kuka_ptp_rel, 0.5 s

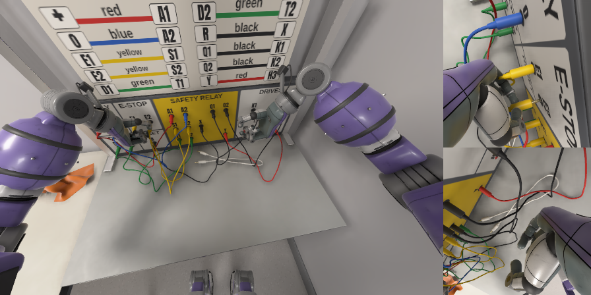R joints 69 41 -44 101 93 -87 127, 456 -50 1035, -17 95 -26, 6 -25 -97, 11, tips 17 28 106, 17 65 108, 7 44 74, -10 40 66. L joints 41 47 -11 109 64 -88 145, 508 244 987, 52 -73 -44, 12 -44 89, 0, tips 17 -36 106, 19 -57 108, 7 -46 63, -10 -43 56. Torso joints 478. Base. Head 0 52. Camera 137 0 1361, 62 0 -79, 0 -100 0

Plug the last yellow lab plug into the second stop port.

R: GRIP(11.5)
L: PTP_REL {A1 -0.21, A2 0.16, A3 0.39, A4 0.41, A5 -0.76, A6 0.57, A7 0.43}
L: GRIP(0.0)
